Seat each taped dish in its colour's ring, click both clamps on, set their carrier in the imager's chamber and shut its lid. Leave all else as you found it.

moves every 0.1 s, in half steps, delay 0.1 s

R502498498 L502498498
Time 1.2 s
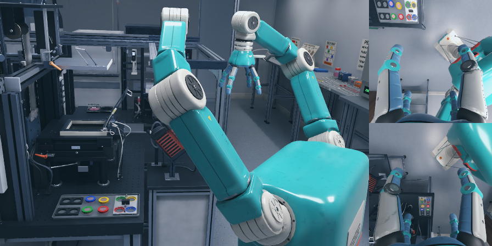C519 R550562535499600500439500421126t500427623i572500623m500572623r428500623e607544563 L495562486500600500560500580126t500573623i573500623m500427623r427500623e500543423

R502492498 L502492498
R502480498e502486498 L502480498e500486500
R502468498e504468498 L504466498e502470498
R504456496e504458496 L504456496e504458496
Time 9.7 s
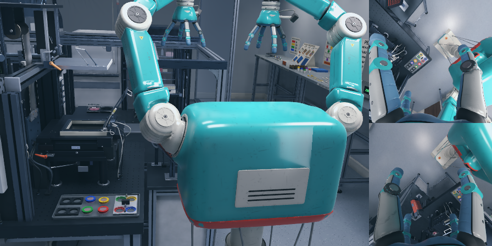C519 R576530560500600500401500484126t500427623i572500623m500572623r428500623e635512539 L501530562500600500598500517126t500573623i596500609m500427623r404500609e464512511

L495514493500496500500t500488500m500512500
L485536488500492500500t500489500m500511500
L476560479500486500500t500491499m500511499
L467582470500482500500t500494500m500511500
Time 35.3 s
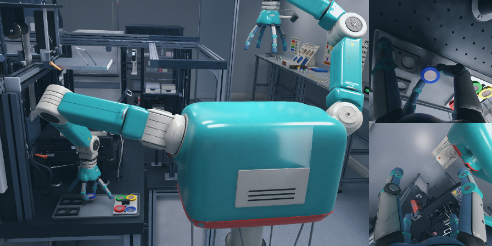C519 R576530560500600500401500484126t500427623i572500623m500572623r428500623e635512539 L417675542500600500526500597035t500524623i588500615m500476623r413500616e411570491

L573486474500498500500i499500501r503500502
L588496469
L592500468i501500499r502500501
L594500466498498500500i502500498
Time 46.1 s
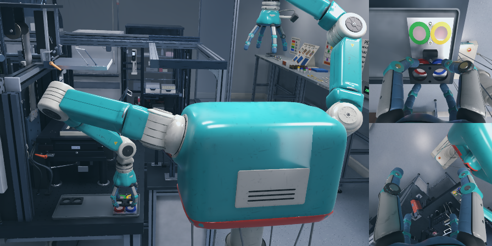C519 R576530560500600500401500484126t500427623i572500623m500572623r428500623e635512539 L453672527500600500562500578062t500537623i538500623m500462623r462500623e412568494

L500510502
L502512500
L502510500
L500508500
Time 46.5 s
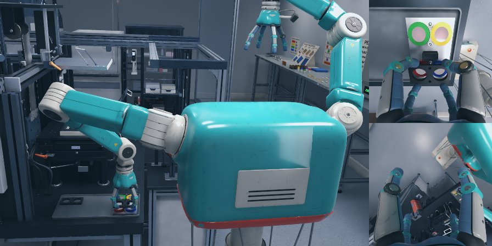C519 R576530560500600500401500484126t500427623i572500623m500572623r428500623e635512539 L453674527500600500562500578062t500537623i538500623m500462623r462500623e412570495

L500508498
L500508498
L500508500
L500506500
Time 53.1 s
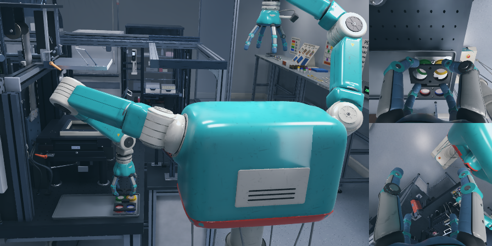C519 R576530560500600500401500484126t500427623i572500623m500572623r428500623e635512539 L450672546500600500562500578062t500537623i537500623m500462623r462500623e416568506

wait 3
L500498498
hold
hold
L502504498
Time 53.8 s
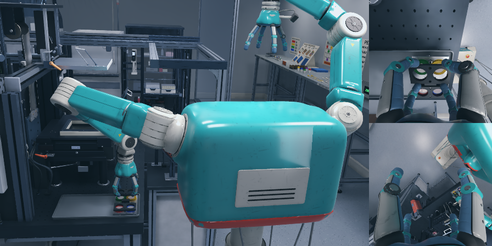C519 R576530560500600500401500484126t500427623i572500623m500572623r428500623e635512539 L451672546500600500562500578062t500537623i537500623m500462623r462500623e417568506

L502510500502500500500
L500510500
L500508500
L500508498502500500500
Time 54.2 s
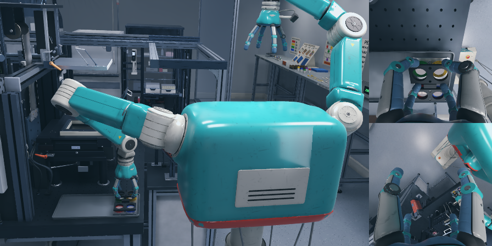C519 R576530560500600500401500484126t500427623i572500623m500572623r428500623e635512539 L451674546500600501562499578062t500537623i537500623m500462623r462500623e417569507

L500508498
L500508498
L500508500
L500506500
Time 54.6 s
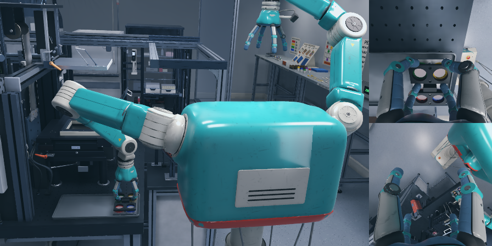C519 R576530560500600500401500484126t500427623i572500623m500572623r428500623e635512539 L451676546500600502562499578062t500537623i537500623m500462623r462500623e417570507

L500504498
L500500498
L500498498
L500494498
L500492498
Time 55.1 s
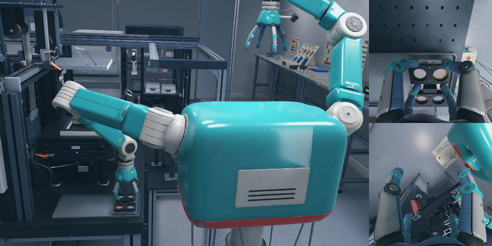C519 R576530560500600500401500484126t500427623i572500623m500572623r428500623e635512539 L451677546500600502562499578062t500537623i537500623m500462623r462500623e417571508

hold
hold
hold
L500498500t500497500i496500500m500504500r504500500
L500500500t500501500i500500501m500501500r500500501
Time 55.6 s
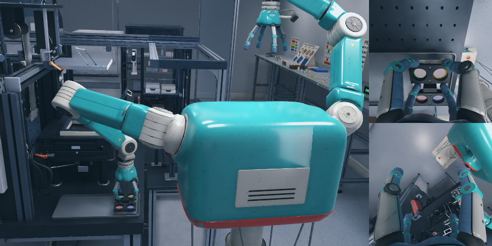C519 R576530560500600500401500484126t500427623i572500623m500572623r428500623e635512539 L451676546500600502562499578062t500537623i537500623m500462623r462500623e417571507

Lt500502500i502500500m500499500r499500500
L500496498t500503500i503500500m500497500r498500500
L500486498r498500500
L500478498502500500500r498500500
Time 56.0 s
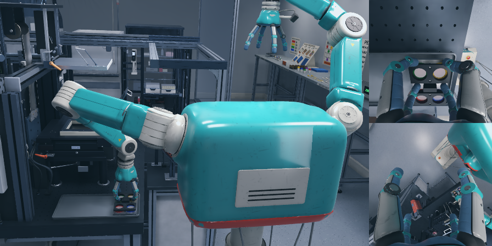C519 R576530560500600500401500484126t500427623i572500623m500572623r428500623e635512539 L451675546500600502562499578067t500540623i540500623m500460623r460500623e417570507

L501472494512500503500t500501500
L499470488524500505500t500501500i501500500
L500476480538500504500
L503484476548500505500t500496500i495500500m500504500r504500500
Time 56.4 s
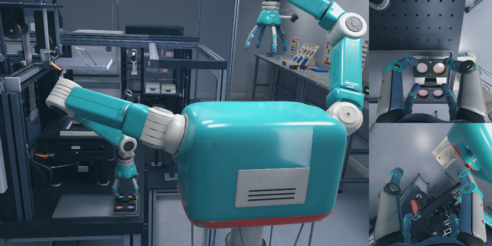C519 R576530560500600500401500484126t500427623i572500623m500572623r428500623e635512539 L451670544498599515563490577069t500541623i541500623m500459623r459500623e415568502

L503486476550500505500t500495500m500505500r505500500
L502488480546500505500t500495500i495500500m500505500r505500500e481530434
L505492488532500501500t500499500i498500500m500501500r501500500e486540442
L501494494518500502500t500496500i493500499m500507499r507500499e489538451
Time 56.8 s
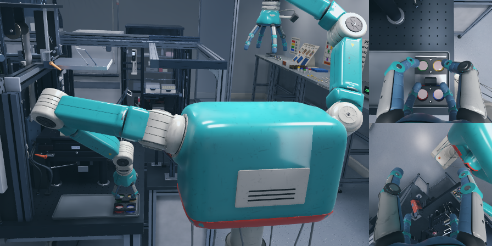C519 R576530560500600500401500484126t500427623i572500623m500572623r428500623e635512539 L452668540495587548563465569060t500536623i536500623m500463623r463500623e409575483

Lt500498500i498500500m500503500r503500500
Lt500496499i494500499m500506499r505500499
Lt500500501i501500500m500499500r499500500
Lt500501500
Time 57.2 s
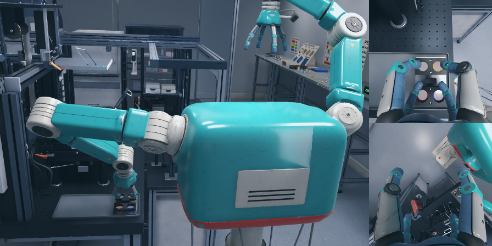C519 R576530560500600500401500484126t500427623i572500623m500572623r428500623e635512539 L451667540494586551564464568052t500533623i532500623m500468623r467500623e408577480

hold
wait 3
L500502498e497514490
L500510498e496526485
L500520498e498536484
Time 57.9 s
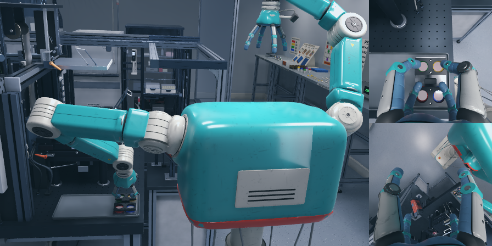C519 R576530560500600500401500484126t500427623i572500623m500572623r428500623e635512539 L452668540494586551564464568056t500535623i534500623m500466623r466500623e408578479

L500524500e498540484
Re501502506 L500518500e500534484
L500510498t500496500i496500500m500504500r503500500e499520490
Lt500489500i489500500m500512500r511500500e500510496
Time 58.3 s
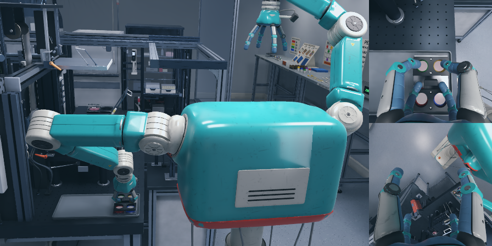C519 R576530560500600501401500484126t500427623i572500623m500572623r428500623e635512539 L451673540494586551564464568056t500535623i534500623m500466623r466500623e408586476

L500500500t500489500i489500500
Lt500498499i497500499m500503499r503500499
Lt500499499i496500498m500506498r506500498
Lt500497498i492500496m500511496r511500496
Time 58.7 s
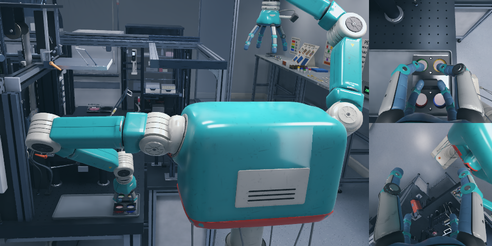C519 R576530560500600501401500484126t500427623i572500623m500572623r428500623e635512539 L451674540494586551564464568041t500526622i525500623m500472623r471500623e408587476

Lt500495498m500512496
Lr511500496
hold
L500494500
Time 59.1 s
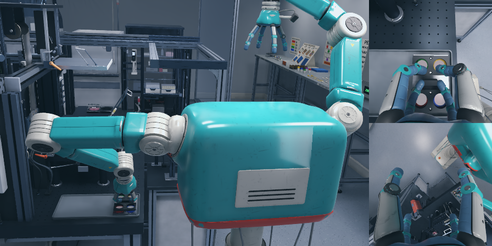C519 R576530560500600500401500484126t500427623i572500623m500572623r428500623e635512539 L451674540494586551564464568035t500522620i517500619m500473623r472500622e408587476

L500488500
L497472506
L493454513502496500500
L484440520504484502500
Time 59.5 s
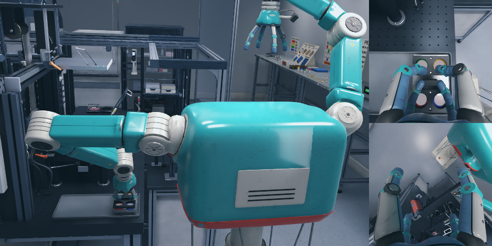C519 R576530560500600500401500484126t500427623i572500623m500572623r428500623e635512539 L451669542493586551563464569035t500522620i517500619m500473623r472500622e408583475

L471430523504472504500
L463428522506464505500
L458426520507456507500
L456426515507452509500
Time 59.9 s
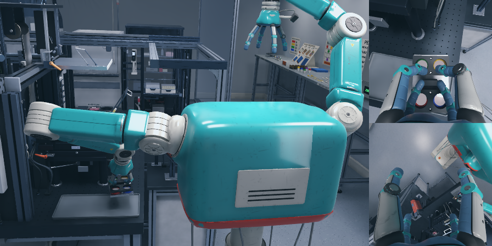C519 R576530560500600500401500484126t500427623i572500623m500572623r428500623e635512539 L444655546479583551547463580035t500522620i517500619m500473623r472500622e408578475

L455428511507450509500
L455428509509450509500
L455426507509450509500
L455426507507452507500
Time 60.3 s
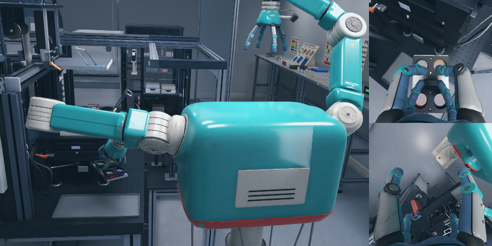C519 R576530560500600500401500484126t500427623i572500623m500572623r428500623e635512539 L433640549455578544517459590035t500522620i517500619m500473623r472500622e408574477

L455428509507452507500
L453428509507450509500
L453426509507450509500e505488529
L452428513507454509500
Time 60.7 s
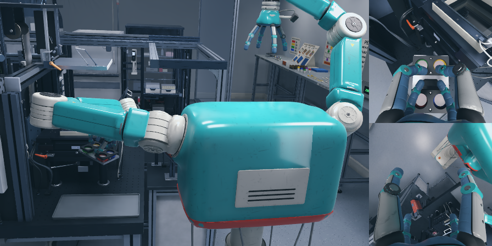C519 R576530560500600500401500484126t500427623i572500623m500572623r428500623e635512539 L422624551437573528486454588035t500522620i517500619m500473623r472500622e409572481

L450430515507458507500
L446438518506466505500
L443446526504478504500
L447462529502490504500
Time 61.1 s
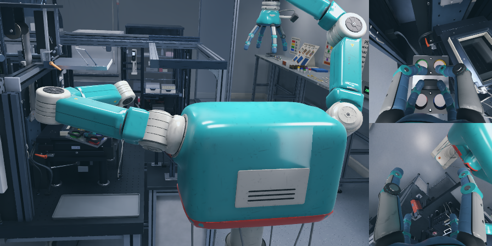C519 R576530560500600501401500484126t500427623i572500623m500572623r428500623e635512539 L408609555428569510462449577035t500522620i517500619m500473623r472500622e410569487

L453480529502496502500
L469494523
L485500512
hold
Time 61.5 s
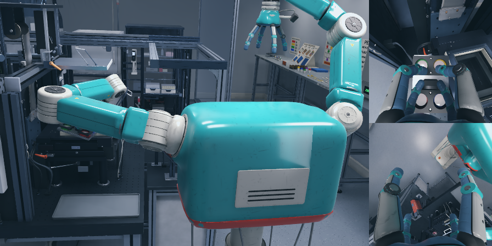C519 R576530560500600500401500484126t500427623i572500623m500572623r428500623e635512539 L401607560428568509461448576035t500522620i517500619m500473623r472500622e410570489

hold
hold
hold
hold
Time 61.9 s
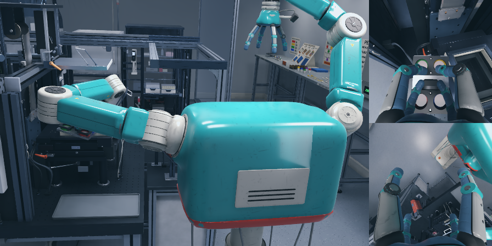C519 R576530560500600500401500484126t500427623i572500623m500572623r428500623e635512539 L401607560427568510461448576035t500522620i517500619m500473623r472500622e410570489

hold
hold
hold
hold
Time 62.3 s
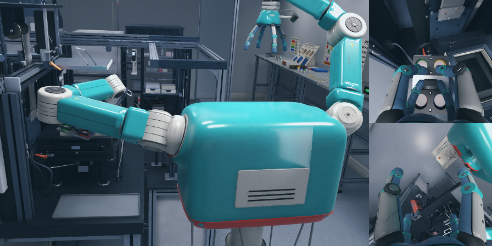C519 R576530560500600500401500484126t500427623i572500623m500572623r428500623e635512539 L401607560427568510462448576035t500522620i517500619m500473623r472500622e410570489

L501496506500498500500
L500498516500494500500
L502498538500488500500
L503498563500482500500
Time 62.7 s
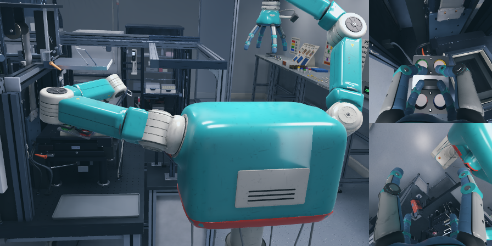C519 R576530560500600501401500484126t500427623i572500623m500572623r428500623e635512539 L401608565427568506458448574035t500522620i517500619m500473623r472500622e412572495

L504498579500478500500e538506595
L501498585500476500500e550488600
L497494586502480500500e556492596
L495496584502486500500
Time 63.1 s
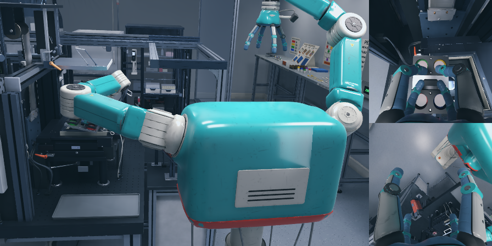C519 R576530560500600500401500484126t500427623i572500623m500572623r428500623e635512539 L401608583427568493446449566035t500522620i517500619m500473623r472500622e422572516

L494496578502492500500
L495496570
L495496546
L498496522
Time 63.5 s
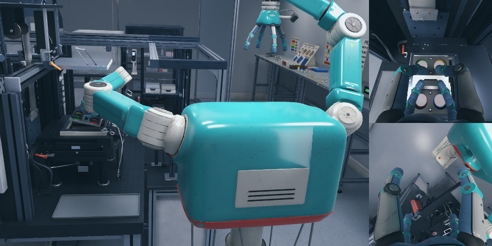C519 R576530560500600500401500484126t500427623i572500623m500572623r428500623e635512539 L399608597428568491443448564035t500522620i517500619m500473623r472500622e432573528

L497500508500502498500
L498508500500502496500
L496514498503500494500
L494520497503500492500
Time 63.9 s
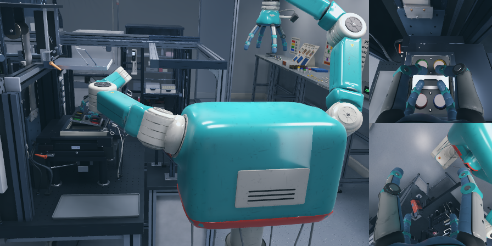C519 R576530560500600500401500484126t500427623i572500623m500572623r428500623e635512539 L399610599429570491442449564035t500522620i517500619m500473623r472500622e435574531

L494522497501500488500
L494524497501500486500
L496522498501500488500
L494520497501500490500
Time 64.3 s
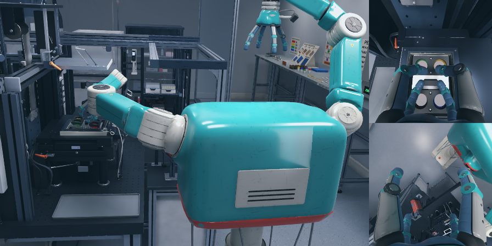C519 R576530560500600500401500484126t500427623i572500623m500572623r428500623e635512539 L397616599435576492438454564035t500522620i517500619m500473623r472500622e434576531

L496514498501500490500
L496510498501500490500
L498506498501500492500
L498504498501500494500m500510496
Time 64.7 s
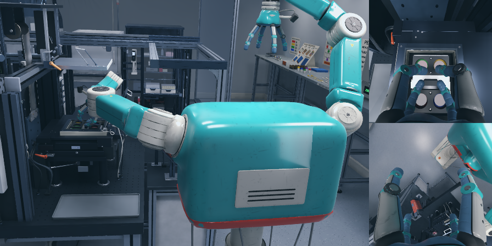C519 R576530560500600500401500484126t500427623i572500623m500572623r428500623e635512539 L396620599441580492435458563035t500522620i517500619m500473623r472500622e434578531

L498502498502500496500t500503501i504500501m500507497r507500498
L500500498502500496500t500507502i510500503m500500499r500500499
L500498496500500498500t500510503i515500504m500495501r496500501
Lt500508502m500494501r495500501
